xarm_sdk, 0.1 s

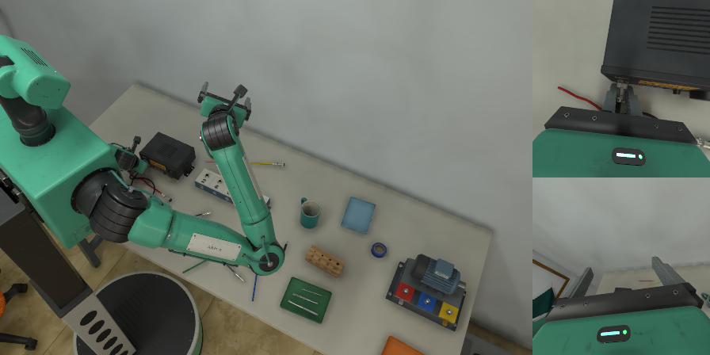R 493 -181 1518, 71 64 -31, 54 -77 -34, 110. L 418 303 846, 47 28 -84, 25 -95 -18, 17. Base. Camera -119 -868 2388, 45 39 -81, 68 -74 2
right.set_servo_cartesian([493.4, -180.8, 1518.3, -132.4, -62.4, -9.0])
right.set_gripper_position(850)
left.set_servo_cartesian([418.4, 302.7, 846.3, -167.8, -31.2, 8.1])
left.set_gripper_position(131)
base.move(0.0, 0.0, 0.0)

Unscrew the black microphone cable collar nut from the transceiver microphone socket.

right.set_servo_cartesian([494.4, -180.8, 1518.1, -132.5, -62.4, -9.0])
left.set_servo_cartesian([417.9, 300.6, 845.4, -197.0, -30.9, 24.1])
left.set_gripper_position(76)
base.move(0.1, -0.1, 0.0)
